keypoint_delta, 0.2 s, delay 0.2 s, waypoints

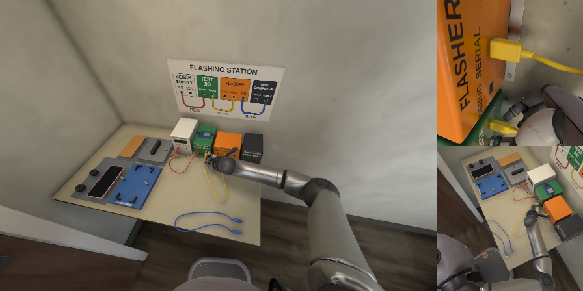R -60 576 456, -60 5 80, -1 100 -7, 13, tips 12 22 105, 12 59 105, 5 36 60, -8 34 54. Base. Camera 623, 0 75 67, 100 0 0

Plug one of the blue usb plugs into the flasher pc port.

R506499497499496501499504500t500500500i500499500m500500503r500500501 B500500500
